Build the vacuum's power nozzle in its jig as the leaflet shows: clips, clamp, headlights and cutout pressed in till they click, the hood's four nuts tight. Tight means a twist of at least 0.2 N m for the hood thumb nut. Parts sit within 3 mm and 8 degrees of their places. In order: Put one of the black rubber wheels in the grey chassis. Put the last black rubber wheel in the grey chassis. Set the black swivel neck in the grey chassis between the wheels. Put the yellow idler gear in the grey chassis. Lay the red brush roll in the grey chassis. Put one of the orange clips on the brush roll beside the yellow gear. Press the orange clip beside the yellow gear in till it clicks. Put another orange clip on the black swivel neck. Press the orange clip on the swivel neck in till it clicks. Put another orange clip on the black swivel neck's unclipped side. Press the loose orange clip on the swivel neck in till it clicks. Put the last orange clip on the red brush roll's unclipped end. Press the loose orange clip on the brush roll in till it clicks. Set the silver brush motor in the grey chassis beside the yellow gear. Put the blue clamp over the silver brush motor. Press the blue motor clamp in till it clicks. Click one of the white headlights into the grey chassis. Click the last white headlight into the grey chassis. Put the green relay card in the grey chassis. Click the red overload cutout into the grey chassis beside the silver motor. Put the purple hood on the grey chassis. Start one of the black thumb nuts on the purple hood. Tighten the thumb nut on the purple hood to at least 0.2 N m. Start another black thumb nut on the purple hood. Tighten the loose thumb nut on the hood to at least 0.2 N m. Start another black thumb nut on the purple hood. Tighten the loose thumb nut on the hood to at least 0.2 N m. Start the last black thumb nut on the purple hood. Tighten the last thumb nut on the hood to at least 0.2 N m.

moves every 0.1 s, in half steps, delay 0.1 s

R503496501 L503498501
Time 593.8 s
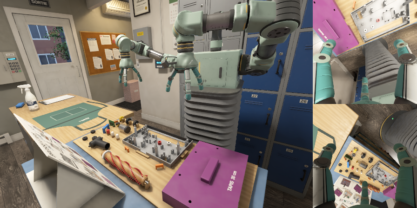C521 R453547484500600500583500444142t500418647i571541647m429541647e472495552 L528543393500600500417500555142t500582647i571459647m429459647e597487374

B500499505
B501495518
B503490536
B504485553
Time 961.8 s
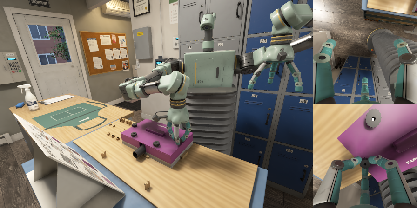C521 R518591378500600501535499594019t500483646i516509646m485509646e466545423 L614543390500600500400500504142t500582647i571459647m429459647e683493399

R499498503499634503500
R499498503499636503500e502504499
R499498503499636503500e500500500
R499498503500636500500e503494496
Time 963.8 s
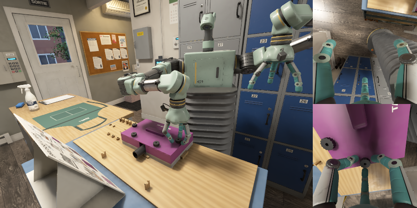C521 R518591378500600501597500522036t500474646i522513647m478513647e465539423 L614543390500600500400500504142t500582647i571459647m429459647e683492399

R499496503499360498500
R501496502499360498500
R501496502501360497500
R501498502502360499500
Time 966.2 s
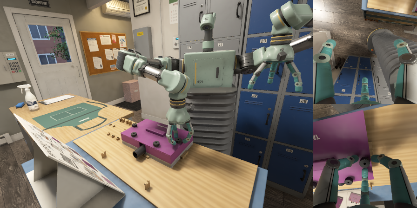C521 R518591378499600501520501402036t500474646i522513647m478513647e467511423 L614543390500600500400500504142t500582647i571459647m429459647e683493399

hold
R499498503500500500500
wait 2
R499498503t500504500i496498500m504497500
R499498503497504499500
R499498503497524499500t500504500i496498500m504497500
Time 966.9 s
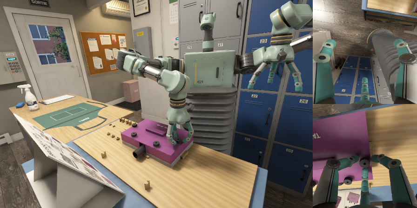C521 R518591378499600501521501402033t500476646i521512647m479512647e468511423 L614543390500600500400500504142t500582647i571459647m429459647e683493399

R499498503497550499500t500504500i496497500m504498500
R499498503500584500500t500504500i496497500m504498500
R499498503500610500500t500504500i496497500m504498500
R499498503500628500500t500499500i499500500m505497500
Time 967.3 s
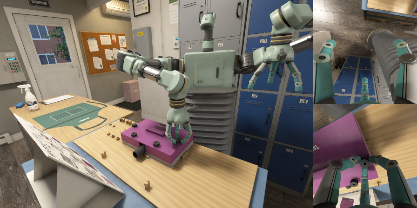C521 R518591378500600500490500400024t500480647i518509647m483510647e467512423 L614543391500600500400500504142t500582647i571459647m429459647e683493399

R499498503500634500500t500503499i494498498m504497498
R501498502500636500500t500508496i488495494m509494494
R501498502500638500500t500514494i483492491m514490491
R501498502500638500500i483492491m514489491
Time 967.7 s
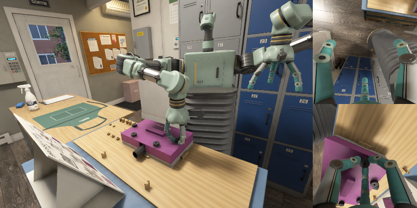C521 R517591378500600501424500436021t500481646i516508647m485510646e466515423 L614543390500600500400500504142t500582647i571459647m429459647e683493399

R499498503498638501500i485492491
R499498503498636501500
R499496503498636501500m515490491
R501496502500636500500e496532500
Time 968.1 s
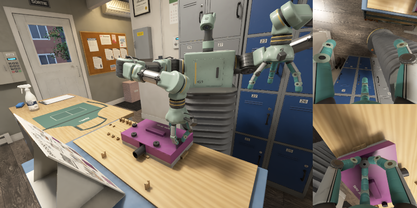C521 R517592378500600500400500510019t500481646i515508646m485509646e465519423 L614543391500600500400500504142t500582647i571459647m429459647e683493399

R501496502500636500500
R501498502500638500500
R501498502500638500500
R501496502498638501500
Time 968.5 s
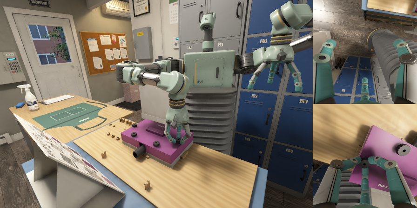C521 R517592378500600500437500578019t500482646i515509646m485509646e464524423 L614543391500600500400500504142t500582647i571459647m429459647e683493399

R501498502500636500500
R500498500500636500500
R498498501500636500500
R498496501501636502500
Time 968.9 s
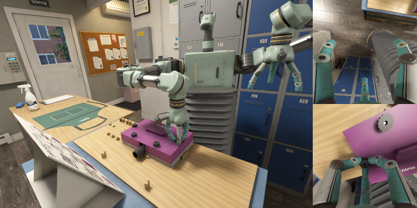C521 R518592378500600500512500599020t500482646i515509646m485510646e464529424 L614543391500600500400500504142t500582647i571459647m429459647e683493399

R498496501501636502500i486490492m514488491
R500498500500636500500
R498498501498638501500e504544500
R498498501498638501500
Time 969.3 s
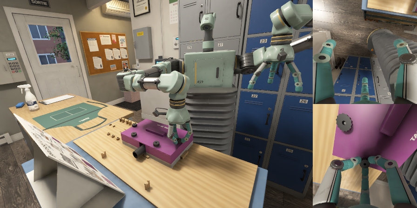C521 R518592378500600500579500561020t500482646i516508646m486509646e464534424 L614543390500600500400500504142t500582647i571459647m429459647e683493399

R498498501500638500500
R498498501500636500500
R498498501500636500500
R499498503500636500500
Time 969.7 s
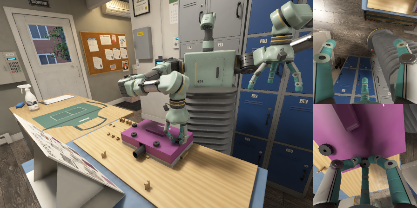C521 R518592378500600500599500486019t500482646i516508646m486509646e465541424 L614543390500600500400500504142t500582647i571459647m429459647e683492399

R499498503500630500500t500509496i488494494m510491494
R499498503500596500500t500503498i496498498m503497498
Rt500499500i501500500m499500500
R499496503500498500500t500498500i502501500m498501500
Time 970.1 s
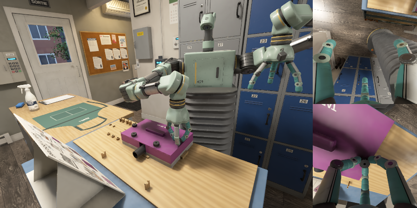C521 R518592378500600500568500427021t500481646i516508646m485510646e466547424 L614543390500600500400500504142t500582647i571459647m429459647e683492399

R499494503500456500500t500497500i503502500m497501500
R499494503500414500500t500496500i503502500m496502500
R499496503500386500500t500495500i504503500m495503500
R499498503500368500500m495502500
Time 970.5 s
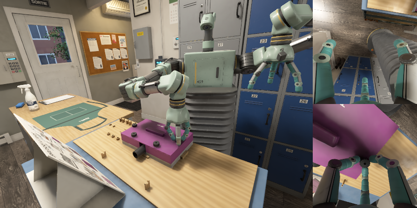C521 R518591378500600500585500447028t500477646i520510646m482511646e466545424 L614543390500600500400500504142t500582647i571459647m429459647e683492399

R499498503500362500500
R499496503500360500500
R499496503500360500500i501501500
R501496502500360500500
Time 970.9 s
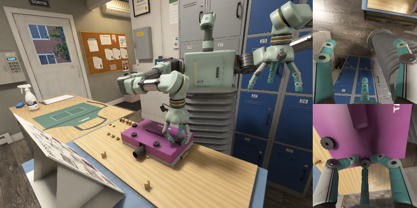C521 R517591378500600500597500524035t500474646i522512647m478513646e464538424 L614543390500600500400500504142t500582647i571459647m429459647e683492399

R502498504500360500500
R501498502500360500500
R499498503500360500500
R499496503500360500500e501478497
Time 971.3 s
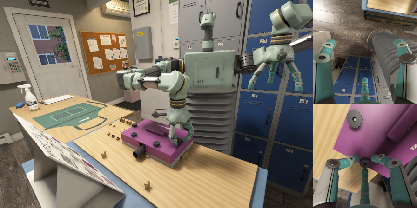C521 R518591378499600500549500587036t500474646i523513647m478513646e464532423 L614543390500600500400500504142t500582647i571459647m429459647e683492399

R499498503500360500500
R499498503502360499500
R499498503502360499500
R499496503499360498500
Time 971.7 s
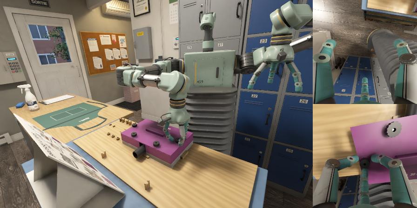C521 R517591378499600500470499595036t500474646i523513647m478513646e464528423 L614543390500600500400500504142t500582647i571459647m429459647e683492399

R499496503499360498500
R499496503499360498500
R499498503500360500500
R501498502500360500500
